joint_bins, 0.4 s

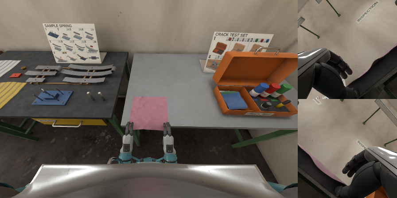R joints 8 22 -83 81 -103 -91 122, 330 -95 826, 94 -1 -34, 34 0 94, 33, tips 15 23 124, 21 70 125, 5 72 125. L joints 5 24 -77 81 -107 -86 124, 334 102 825, 94 -1 -34, -34 1 -94, 33, tips 15 -22 124, 21 -70 125, 4 -70 125. Torso joints 352. Base. Head 0 54. Camera 126 0 1398, 58 0 -81, 0 -100 0

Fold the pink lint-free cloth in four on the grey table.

127 130 128 133 127 128 124 51 128 132 128 128 124 128 128 123 128 126 130 128 133 127 128 125 56 128 124 128 128 132 128 128 133 128 128 128 128 128 128 128
